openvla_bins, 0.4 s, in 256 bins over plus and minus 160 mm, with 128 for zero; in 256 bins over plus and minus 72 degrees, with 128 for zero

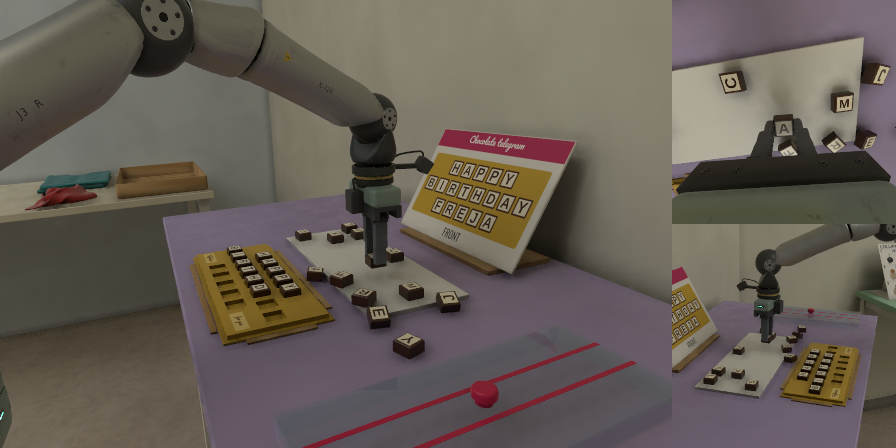R 67 50 803, 5 96 27, 31 24 -92, 27. Camera 322, -4 -96 -27

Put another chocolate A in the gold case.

72 127 97 128 125 128 53
